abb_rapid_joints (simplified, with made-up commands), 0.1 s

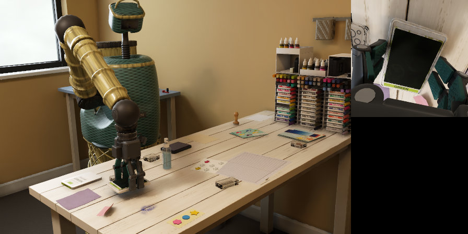R joints 135 18 10 84 -26 -55 -88, 853 -328 37, -1 -2 -100, 99 13 -1, 83. Torso joints 413. Base. Camera 1969 -744 542, -86 46 -24, 48 88 -3
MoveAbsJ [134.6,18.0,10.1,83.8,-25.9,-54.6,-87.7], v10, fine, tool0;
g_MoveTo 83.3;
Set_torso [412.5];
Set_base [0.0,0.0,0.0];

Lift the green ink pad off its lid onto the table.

MoveAbsJ [133.1,17.8,10.1,83.8,-26.1,-52.7,-87.3], v150, fine, tool0;
g_MoveTo 73.6;
Set_base [0.1,0.0,0.0];
